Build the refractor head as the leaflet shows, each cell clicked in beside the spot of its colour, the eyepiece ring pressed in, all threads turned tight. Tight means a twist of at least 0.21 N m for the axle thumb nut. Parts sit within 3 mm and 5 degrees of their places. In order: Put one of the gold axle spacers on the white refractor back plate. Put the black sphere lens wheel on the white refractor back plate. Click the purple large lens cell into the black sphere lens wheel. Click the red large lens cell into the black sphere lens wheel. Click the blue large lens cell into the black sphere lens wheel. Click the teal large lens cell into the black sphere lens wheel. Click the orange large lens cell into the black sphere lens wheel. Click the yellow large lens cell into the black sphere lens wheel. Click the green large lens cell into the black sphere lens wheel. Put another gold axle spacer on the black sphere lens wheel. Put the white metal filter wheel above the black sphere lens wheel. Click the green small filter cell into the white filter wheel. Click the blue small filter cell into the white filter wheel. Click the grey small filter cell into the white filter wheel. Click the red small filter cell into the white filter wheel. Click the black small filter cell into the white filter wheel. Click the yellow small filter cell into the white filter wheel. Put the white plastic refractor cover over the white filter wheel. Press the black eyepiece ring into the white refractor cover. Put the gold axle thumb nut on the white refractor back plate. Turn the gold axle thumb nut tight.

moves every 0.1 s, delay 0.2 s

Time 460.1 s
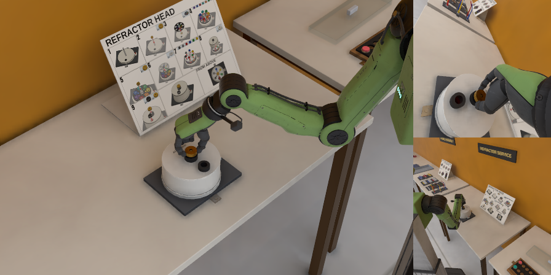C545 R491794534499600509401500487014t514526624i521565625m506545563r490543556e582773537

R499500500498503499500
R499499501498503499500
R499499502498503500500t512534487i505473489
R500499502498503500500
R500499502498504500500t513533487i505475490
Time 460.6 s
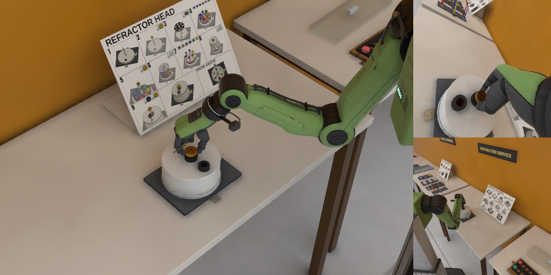C545 R491794533500600505400501492014t511526624i515565625m506545563r490543556e582773537

R499500502498504500500
R499500502498504500500
R499500500498503500500t512534486i499471487
R499500499498503500500t511535485i498470486
hold
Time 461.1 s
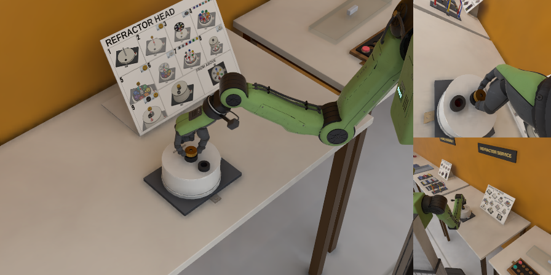C545 R491794534500600502400500498013t514526624i522565625m506545563r490543556e582773538

Rt514535485i502471487
hold
hold
R500499503500502500500t507534486i505474490
R501499505499502500500t497526490i505475490
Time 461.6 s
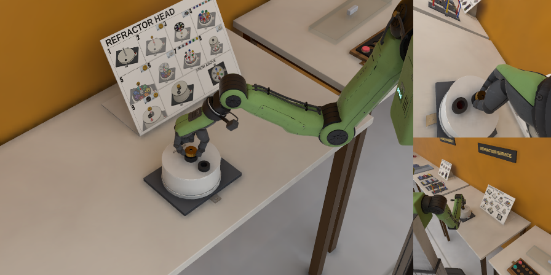C545 R491794533500600500400500499013t519526624i515565624m506545563r490543556e583773537

R503500507499503500500t489514495i504475489
R505500504498503499500t489502501i497480491
R506501503498503499500t488501501i497481491
R506501505499503500500t490498502i500483493
R506501505498503500500t489494504i498487495
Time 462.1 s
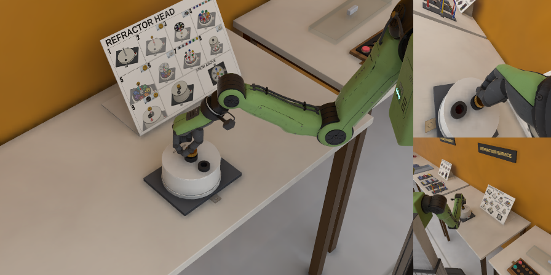C545 R489794533500600498400500504000t528554615i521557623m506545563r490543556e582773538

R506501506498503499500t489491505i499491497
R507501506499503499500t489487506i499495498m500500499
R507501507499503499500t489485507i500498500
R507501507499503499500t489483507i500499500m500500501
R507502507499503499500t488482507i499501500m500500502r500499501
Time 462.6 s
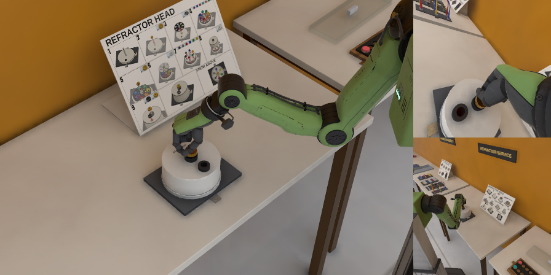C545 R489794532499600494400499509000t527554616i516558624m506545563r490543556e582773538

R508502506499503499500t488481507i499501500m500499504r500499503
R508502505i499502500m500499504r500499504
Rt487480508m500499504r500499504
Rt487481508m500500504r500499503
Rt486480508m500500504r500499503
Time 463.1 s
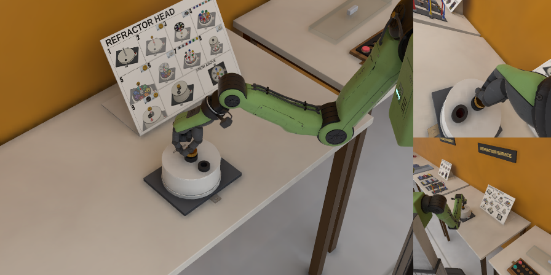C545 R489794533498600491401500514000t529553616i516561625m506543567r490542560e583773538

R508501504t486480508i500500501m500500506r500499505
R507498505500500499500t486484507i500499500m500500504r500499503
R507494505t487479508i500500501r500500503
R508491505t490475508m500501501
R508488504500500500500t483473508
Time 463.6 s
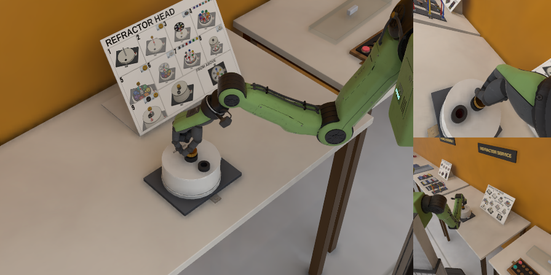C545 R489794533499600491401500514000t529552617i516561625m507543573r490540565e582773539

R509490502t482481506
R502493500t489492501
R497496497t499502499
Rt503504499
Rt504505499
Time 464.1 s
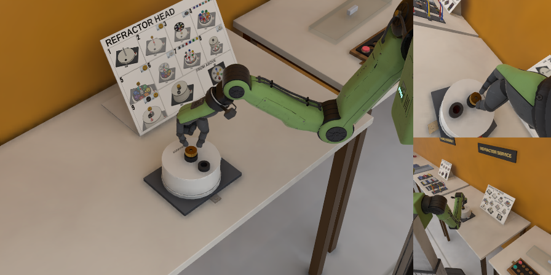C545 R491788535499600491401500515011t511527625i515562626m507544574r490540566e582772539

hold
R501500501
hold
Rt500492500i499508499
Rt500486500i499514499
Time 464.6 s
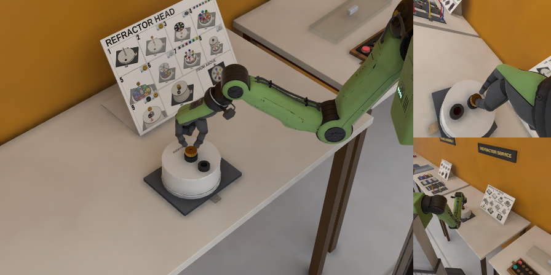C545 R491788534499600491401500515006t515532624i515562626m507544574r490540566e581772539

R501500501
Ri500507500
R500500500
hold
R500500499501498500500
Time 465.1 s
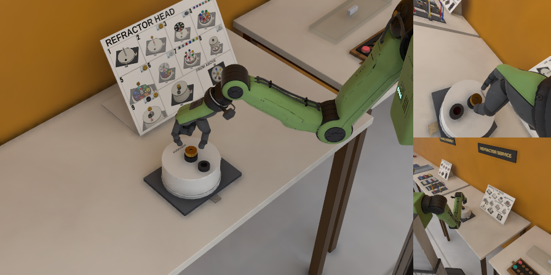C545 R491788534499600491401500515026t515519624i515575625m507544574r490540566e581772539

R500500498504494500500
R500499498505491499500
R499499498506491499500
R499500499504493500500
R500500499502497500500
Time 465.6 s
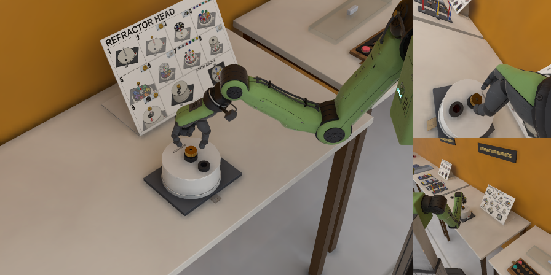C545 R491788534500600497400500505026t515518624i515575625m507544574r490540566e581772538

hold
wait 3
Rt500496500i500504500
R500500500
hold
hold
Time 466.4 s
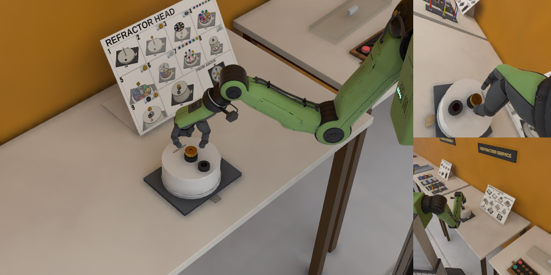C545 R491788534500600500400500501029t515516624i515577625m507544574r490540566e580772538

hold
R500495500
R501490500
R504482500
R510477499
R522478497500499500500
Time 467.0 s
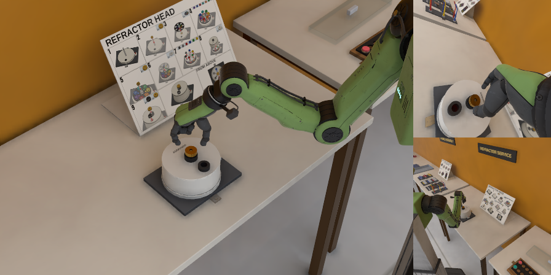C545 R491785534500600500400500501032t515514624i515579625m507544574r490540566e579771538

R534483495500498500500
R541490495500498500500
R544496495500497500500
R544500494500497499500
R542501494500497499500
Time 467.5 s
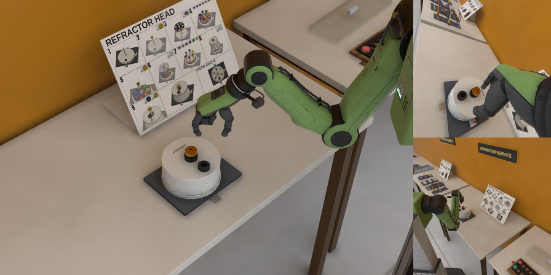C545 R507776532499600500400499499032t515514624i515579625m507544574r490540566e585774537

R535500495500497499500
R527500496
R519501497500499499500
R511501498500499500500
R505500499
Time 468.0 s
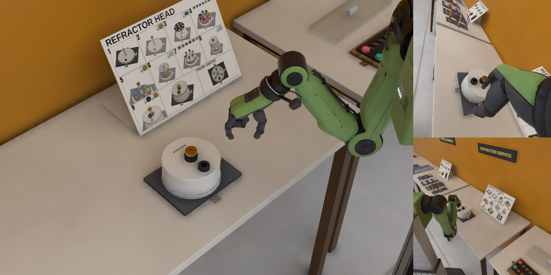C545 R526776530500600500400500494032t515514624i515579625m507544574r490540566e600779534

hold
R500500500
hold
hold
hold
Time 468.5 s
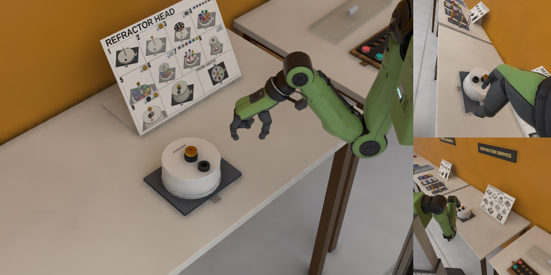C545 R528776530499600500400499493032t515514624i515579625m507544574r490540566e603779533

hold
hold
hold
hold
hold
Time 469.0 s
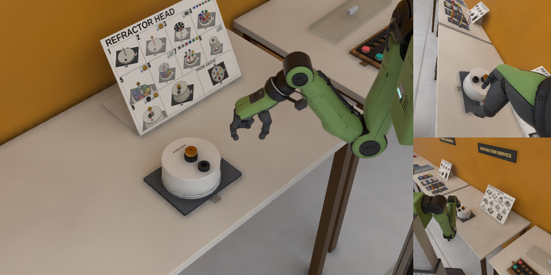C545 R528776530500600500400500493032t515514624i515579625m507544574r490540566e603779533

done
